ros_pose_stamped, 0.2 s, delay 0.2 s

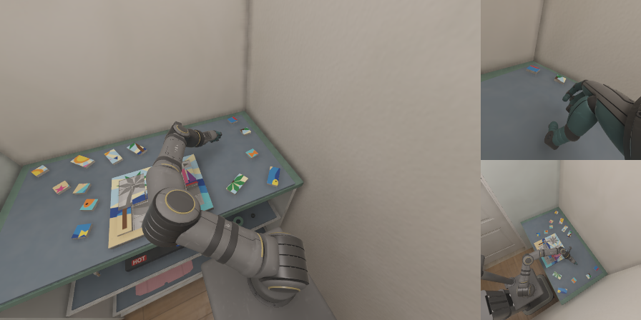R 598 3 58, 45 -12 -88, 0 -99 13, 30, tips 13 10 91, 13 68 92, 5 36 62. Base. Camera 11 127 583, 61 -28 -74, -41 -91 0
pose: {position: {x: 0.5975, y: 0.0032, z: 0.0582}, orientation: {x: 0.970, y: 0.014, z: 0.232, w: 0.066}}
gripper: {position: 0.0297}
thumb: {thumb_x: 0.0127, thumb_y: 0.0101, thumb_z: 0.0909}
index: {index_x: 0.0132, index_y: 0.0683, index_z: 0.0919}
middle: {middle_x: 0.0053, middle_y: 0.0365, middle_z: 0.0619}
base: {forward: 0.0000, left: 0.0000, turn_left: 0.000}

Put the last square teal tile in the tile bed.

pose: {position: {x: 0.6314, y: -0.1210, z: 0.0571}, orientation: {x: 0.973, y: 0.052, z: 0.219, w: 0.059}}
gripper: {position: 0.0295}
thumb: {thumb_x: 0.0127, thumb_y: 0.0100, thumb_z: 0.0909}
index: {index_x: 0.0132, index_y: 0.0681, index_z: 0.0921}
middle: {middle_x: 0.0053, middle_y: 0.0365, middle_z: 0.0612}
base: {forward: -0.0001, left: 0.0000, turn_left: 0.000}
